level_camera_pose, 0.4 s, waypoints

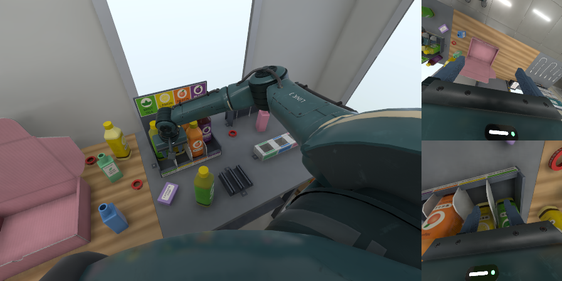R -154 537 457, -10 97 22, -90 0 -44, 52. L -480 -38 4, 0 100 0, -81 0 -59, 110. Base. Head -36 46. Camera 626, 0 72 70, 100 0 0
R462634364490597522410500456052 L380490251500600500419500441110 B500500500 E500500

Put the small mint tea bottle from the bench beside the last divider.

R481608341485598516428500430052
